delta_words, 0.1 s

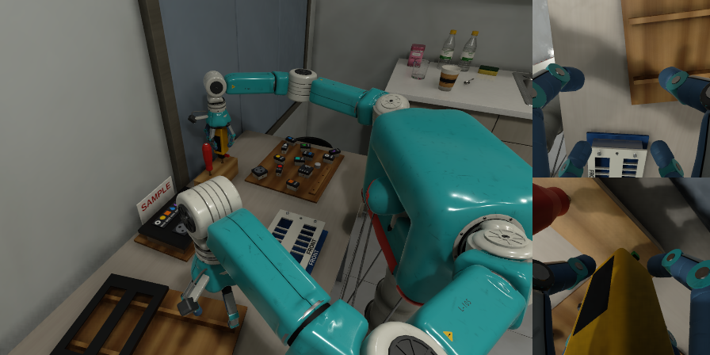R -166 597 1038, 0 100 0, 41 0 91, 55, tips 0 -34 124, 35 0 123, 0 34 123, -35 0 123. L -76 510 342, 1 100 1, -91 1 -41, 76, tips 0 45 123, 44 0 123, 0 -45 123, -44 0 123. Base. Camera 757, 0 59 81, 100 0 0

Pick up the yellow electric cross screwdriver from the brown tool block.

R down 2 close 1t500500500i500500500m500500500r500500500 L right 0 open 1t500499500i500500500m500500500r500500500 B500500500
